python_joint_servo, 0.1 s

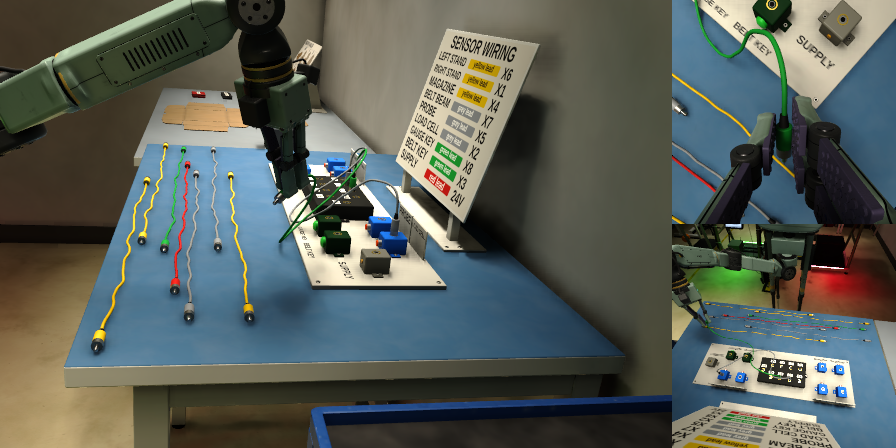R joints 64 110 -70 53 -71 104 -42, 778 -302 157, 25 21 -94, 65 -76 0, 12. Torso joints 519. Base. Camera 655 -1184 397, 21 92 -32, 98 -19 9
arm.servo_j([1.113, 1.914, -1.216, 0.927, -1.244, 1.807, -0.725])
arm.gripper.move(0.012)
torso.move(0.519)
base.move(0.000, 0.000, 0.000)

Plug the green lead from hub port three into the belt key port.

arm.servo_j([1.190, 1.873, -1.139, 1.117, -1.236, 1.632, -0.440])
arm.gripper.move(0.000)
